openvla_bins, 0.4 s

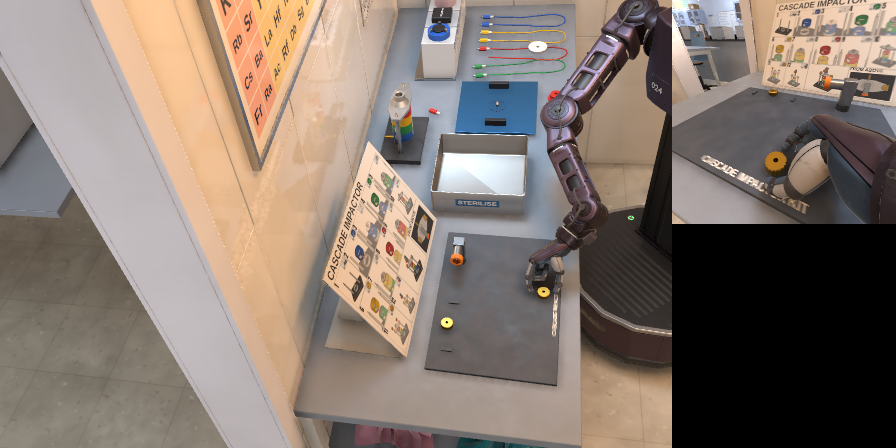R 476 149 1651, 1 99 14, -98 -2 22, 25, tips 12 13 104, 13 66 105, 5 36 62, -8 34 56, -18 33 50. Base. Camera 2142, -15 -67 -73

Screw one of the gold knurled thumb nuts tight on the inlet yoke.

128 129 128 129 128 128 66 128 132 128 128 124 128 128 128 128 128 128 128 128 128 128 128 128 128
